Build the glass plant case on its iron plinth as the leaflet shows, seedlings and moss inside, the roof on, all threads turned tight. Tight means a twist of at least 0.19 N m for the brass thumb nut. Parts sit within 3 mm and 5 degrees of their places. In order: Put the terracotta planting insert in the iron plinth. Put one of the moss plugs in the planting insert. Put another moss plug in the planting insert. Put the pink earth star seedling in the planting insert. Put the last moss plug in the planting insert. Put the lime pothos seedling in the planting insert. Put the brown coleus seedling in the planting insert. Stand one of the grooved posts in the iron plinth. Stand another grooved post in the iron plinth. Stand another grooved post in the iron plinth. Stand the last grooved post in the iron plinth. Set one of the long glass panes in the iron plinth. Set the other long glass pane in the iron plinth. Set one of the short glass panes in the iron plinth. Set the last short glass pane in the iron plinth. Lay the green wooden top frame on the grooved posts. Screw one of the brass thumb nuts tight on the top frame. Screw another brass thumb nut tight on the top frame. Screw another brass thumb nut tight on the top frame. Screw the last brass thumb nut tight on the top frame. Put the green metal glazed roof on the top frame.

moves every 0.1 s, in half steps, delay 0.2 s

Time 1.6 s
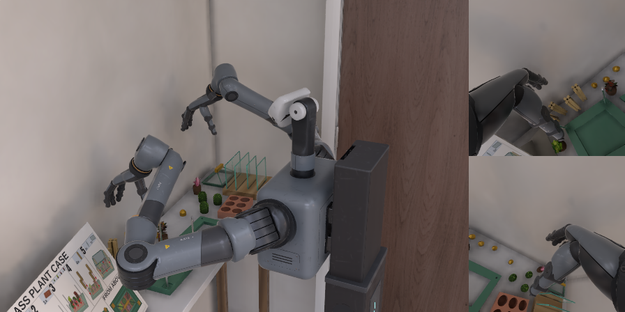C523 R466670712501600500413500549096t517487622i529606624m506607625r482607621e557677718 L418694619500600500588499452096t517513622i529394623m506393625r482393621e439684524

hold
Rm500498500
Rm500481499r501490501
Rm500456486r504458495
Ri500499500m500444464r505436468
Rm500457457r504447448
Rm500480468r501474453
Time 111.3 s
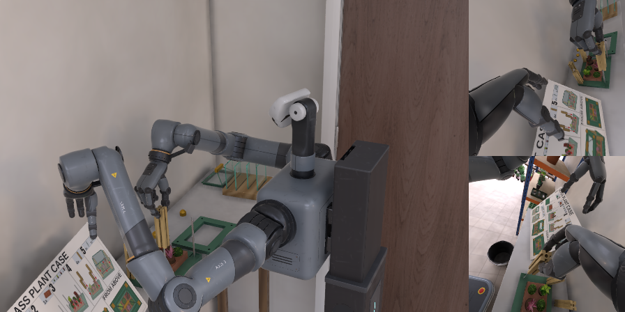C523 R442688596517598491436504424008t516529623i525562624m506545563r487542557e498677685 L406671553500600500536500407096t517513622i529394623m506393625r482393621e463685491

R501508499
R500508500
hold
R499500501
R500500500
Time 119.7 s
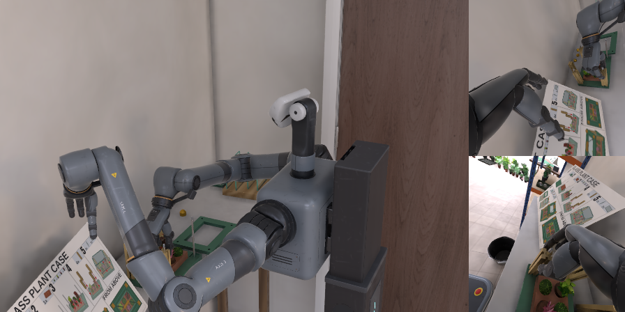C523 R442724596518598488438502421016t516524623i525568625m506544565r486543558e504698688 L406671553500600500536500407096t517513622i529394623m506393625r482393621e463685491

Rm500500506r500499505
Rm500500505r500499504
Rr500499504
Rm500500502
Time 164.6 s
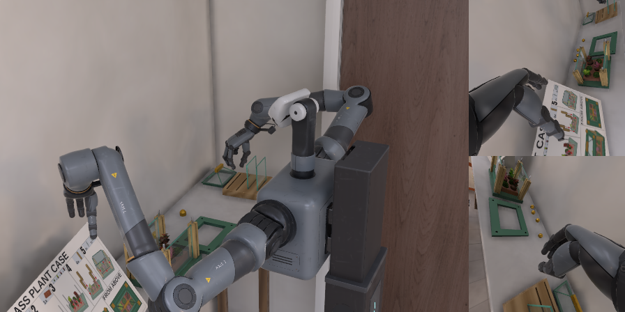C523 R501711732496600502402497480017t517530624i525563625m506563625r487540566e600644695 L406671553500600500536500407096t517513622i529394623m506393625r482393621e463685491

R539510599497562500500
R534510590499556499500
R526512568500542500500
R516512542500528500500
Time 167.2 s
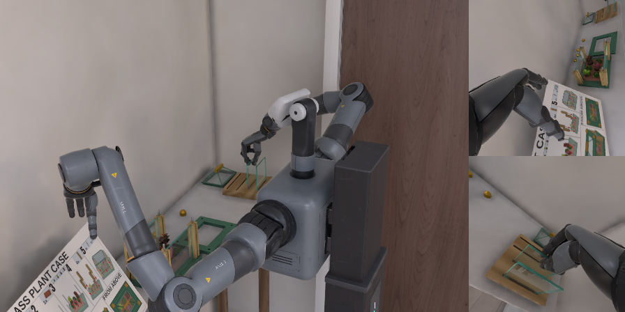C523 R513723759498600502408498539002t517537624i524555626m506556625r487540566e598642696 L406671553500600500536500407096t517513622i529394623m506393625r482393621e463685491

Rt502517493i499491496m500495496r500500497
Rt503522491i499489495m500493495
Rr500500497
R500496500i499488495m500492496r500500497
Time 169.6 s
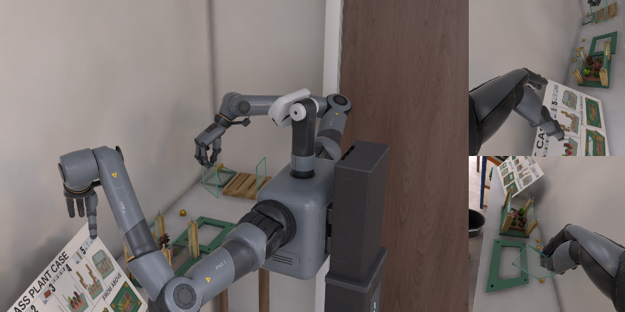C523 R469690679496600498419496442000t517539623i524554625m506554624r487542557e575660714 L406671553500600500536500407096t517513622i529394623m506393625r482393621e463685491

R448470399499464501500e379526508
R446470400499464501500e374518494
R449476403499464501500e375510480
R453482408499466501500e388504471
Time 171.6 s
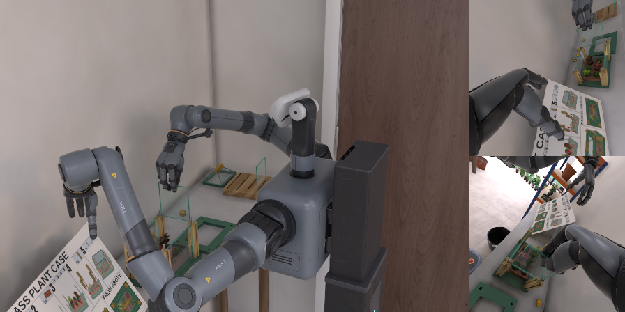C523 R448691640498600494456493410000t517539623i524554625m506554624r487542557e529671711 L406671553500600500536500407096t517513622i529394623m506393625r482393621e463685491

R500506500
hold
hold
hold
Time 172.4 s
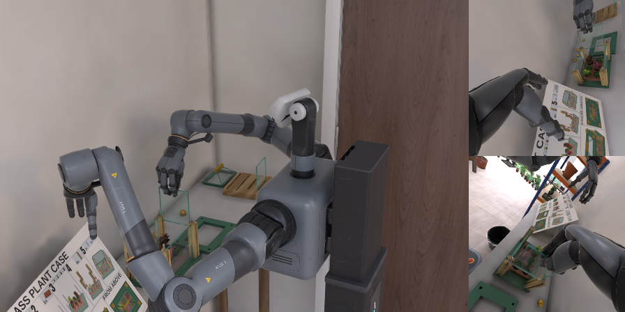C523 R448697640498600494456493410000t517539623i524554625m506554624r487542557e529674712 L406671553500600500536500407096t517513622i529394623m506393625r482393621e463685491

R501580501
R501574501
R501560499
R500542500i499487495m500493497r500501500
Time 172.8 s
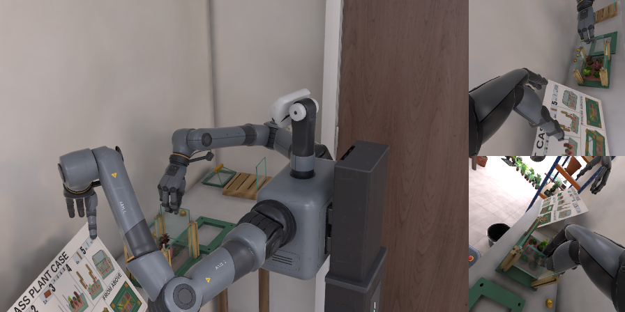C523 R448713640497600493456493410000t517539623i524554625m506554624r487542557e532681713 L406671553500600500536500407096t517513622i529394623m506393625r482393621e463685491

R500526500
R501514499
R501506499
hold
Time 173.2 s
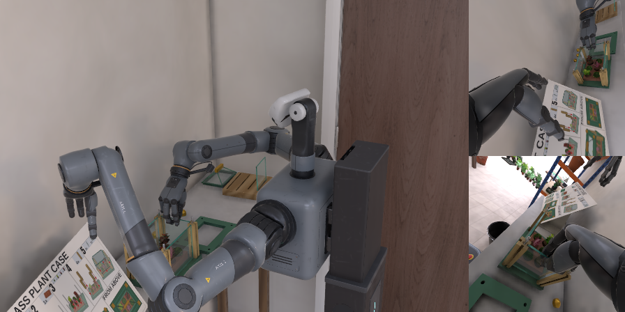C523 R448720640497600493456493410000t517539623i524554625m506555624r486543557e533684713 L406671553500600500536500407096t517513622i529394623m506393625r482393621e463685491

hold
R500500500499500499500t502510497i499493498m500496499
Rt501500500i500499500m500499500
Rt500499500i500501500m500501500
Rt500499500i500502500m500502500
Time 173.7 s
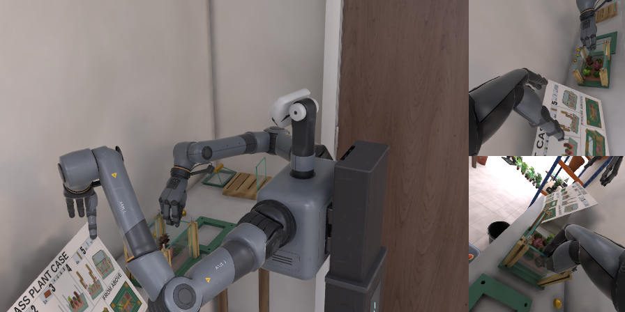C523 R448721640497600493456492410000t517539624i524554626m506555625r486543557e532684713 L406671553500600500536500407096t517513622i529394623m506393625r482393621e463685491

Rt500499499i500503499m500503499
Rt500498500i500503500m500503500
Rt500492500i501509499m500507500r500499504
Rt500494500i501507499m500505500r500499505
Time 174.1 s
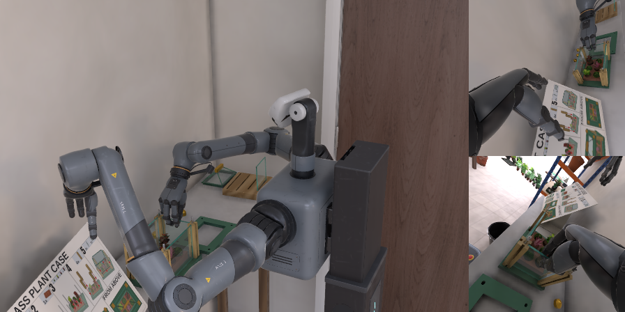C523 R448721640498600493456492410005t517536623i524557625m506558624r486543557e532684713 L406671553500600500536500407096t517513622i529394623m506393625r482393621e463685491

Rt500496500m500504500r500499505
Ri500501500r500499505
Rr500499505
Rr500499504
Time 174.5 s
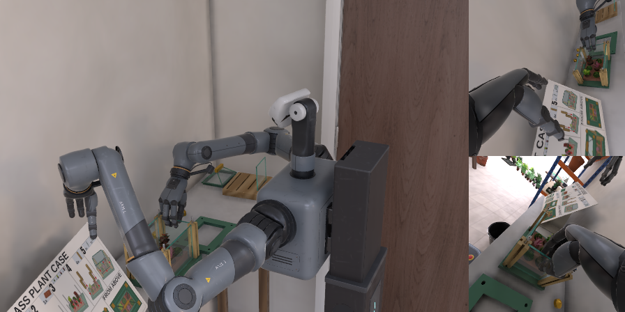C523 R448721640498600493456492410016t517530624i525563624m506563624r487542562e532684713 L406671553500600500536500407096t517513622i529394623m506393625r482393621e463685491

hold
hold
R500490500
R501472501
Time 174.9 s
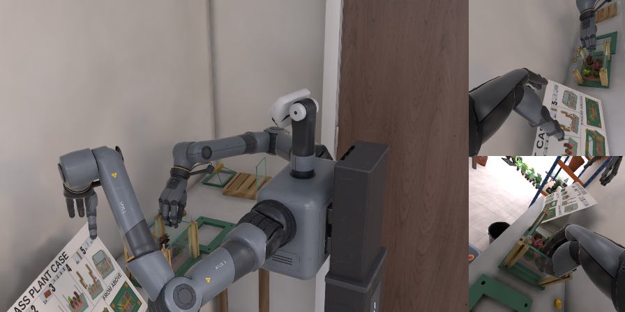C523 R448721640498600493456492410017t517530624i525563625m506563624r487540566e532684713 L406671553500600500536500407096t517513622i529394623m506393625r482393621e463685491

R506456510500504500500
R517446525500510500500
R531452550500518500500e558464520
R548472575501526499500
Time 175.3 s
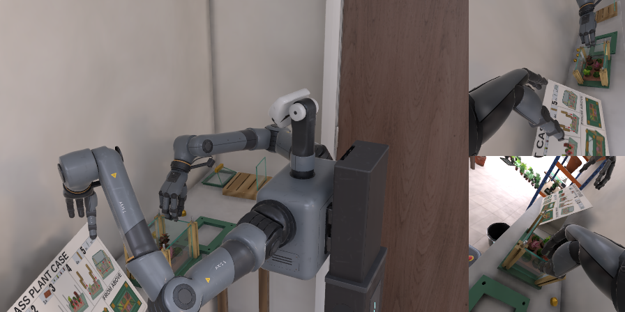C523 R450712642497600493453492412017t517530624i525563625m506563624r487540566e535680714 L405671553500600500536500407096t517513622i529394623m506393625r482393621e463685491

R558490593501534499500
R564500599500538500500
R563502602501538499500
R563504602500538497500
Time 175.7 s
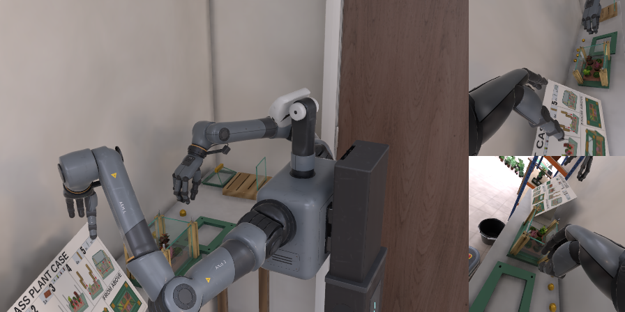C523 R462708661495600494433492426017t517530624i525563625m506563624r487540566e560672718 L406671553500600500536500407096t517513622i529394623m506393625r482393621e463685491

R563504602500538497500
R563504602500538497500
R563504602500538497500
R563504604501538499500e571428432
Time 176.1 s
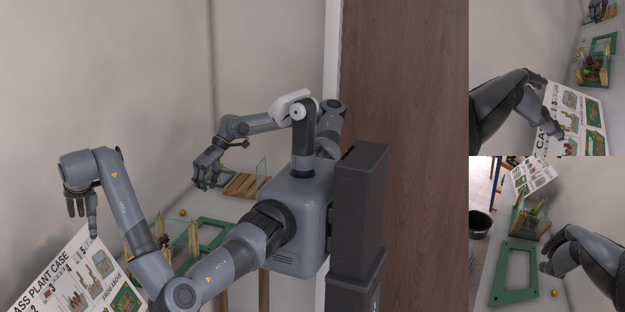C523 R478709687495600496413493452017t517530624i525563625m506563624r487540566e586656709 L406671553500600500536500407096t517513622i529394623m506393625r482393621e463685491

R562502603503538497500e556446437
R562500603500538497500
R565504603500538497500
R563504604500538497500
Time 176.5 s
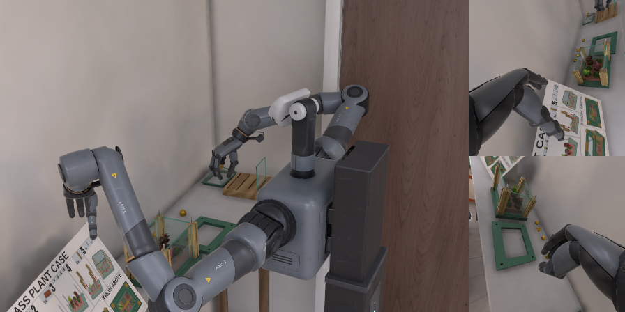C523 R490710706495600498403494475017t517530624i525563625m506563624r487540566e599643695 L406671553500600500536500407096t517513622i529394623m506393625r482393621e463685491

R562504603500538497500
R562502603500538497500
R563502604503538497500
R565504603503538497500
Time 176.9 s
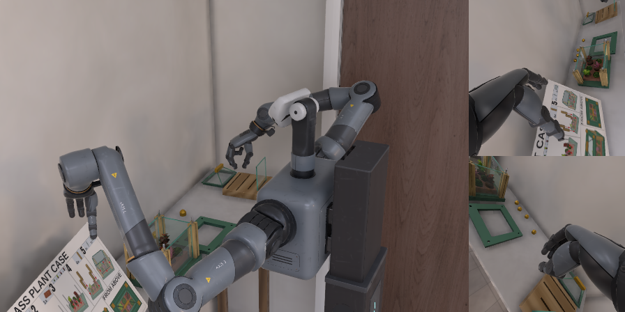C523 R506710732495600499400495508017t517530624i525563625m506563624r487540566e603638687 L406671553500600500536500407096t517513622i529394623m506393625r482393621e463685491

R561508596500536497500
R553512587500532497500
R540516566501526499500
R525520540501516499500
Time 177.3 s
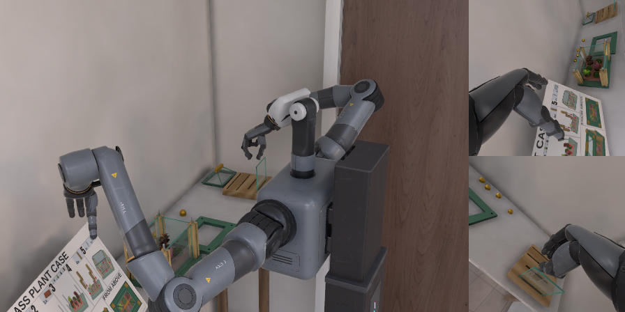C523 R518712750497600500405497531017t517530624i525563625m506563624r487540566e603637686 L406671553500600500536500407096t517513622i529394623m506393625r482393621e463685491

R510516518
R502508506500502500500
hold
hold
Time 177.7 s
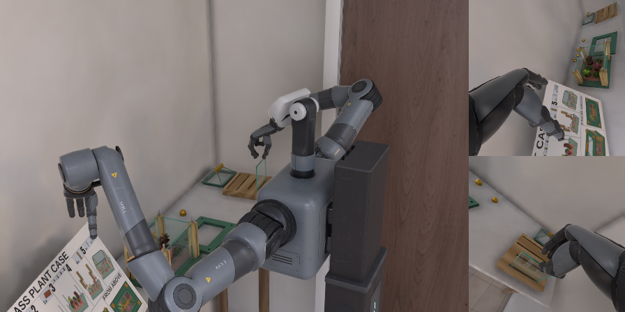C523 R521715756497600500408497538017t517530624i525563625m506563624r487540566e603637688 L406671553500600500536500407096t517513622i529394623m506393625r482393621e463685491

hold
R501508499501500499500
R503518497
R503526497501500499500
R501530499
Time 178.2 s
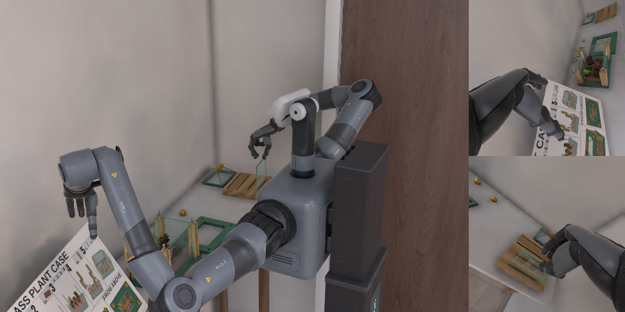C523 R521716756498600501408497538017t517530624i525563625m506563624r487540566e602637688 L406671553500600500536500407096t517513622i529394623m506393625r482393621e463685491

R501526499
R500518500
R500510500
hold
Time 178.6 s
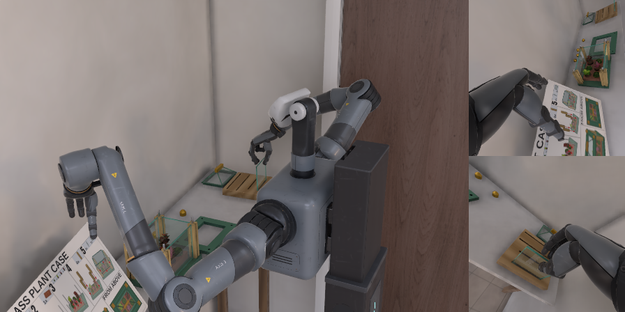C523 R522722755498600501408498538017t517530624i525563625m506563624r487540566e601638689 L406671553500600500536500407096t517513622i529394623m506393625r482393621e463685491

hold
hold
Rt500505500i500495500m500495500
hold
Rt500505500i500495500m500495500
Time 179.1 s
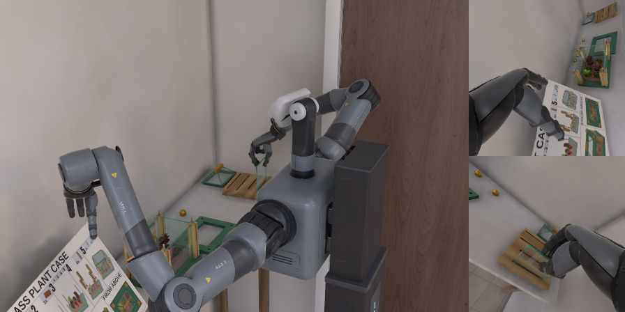C523 R522723755498600502408498538015t517531624i525562625m506562624r487540566e601638689 L406671553500600500536500407096t517513622i529394623m506393625r482393621e463685491

Rt500505500i499495500m500495500
Rt500505500i500495500m500495500
Rt500505500i499494500m500495500
Rt500501499i500499499m500499499
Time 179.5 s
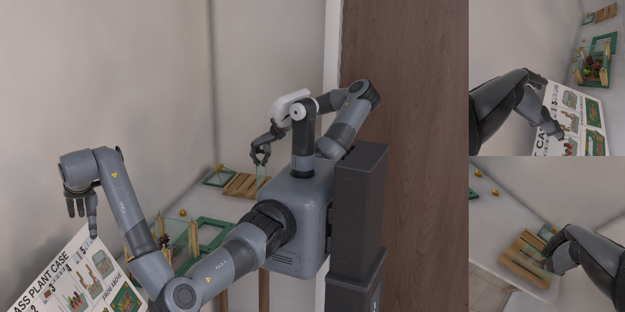C523 R522723755498600502408498538003t517537624i524556625m506556625r487540566e601638689 L406671553500600500536500407096t517513622i529394623m506393625r482393621e463685491

Rt501509497i500496498m500497498r500500499
Rt502516493i499493496m500494496r500500497
Rt503520492i499491496m500492496
Rr500500497
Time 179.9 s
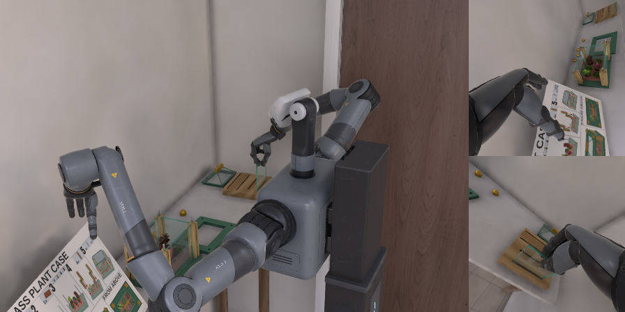C523 R522723756498600501408498538000t517538623i524555624m506555624r487541565e601638689 L406671553500600500536500407096t517513622i529394623m506393625r482393621e463685491

Ri499490496m500492496r500500497
hold
Rr500500497
hold
Rr500501497
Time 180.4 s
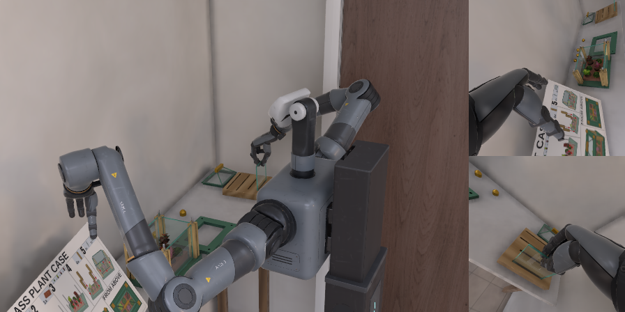C523 R522723756498600502408498538000t517539623i524555624m506555624r487541560e601638689 L406671553500600500536500407096t517513622i529394623m506393625r482393621e463685491

hold
R500496500
Rr500501498
hold
hold
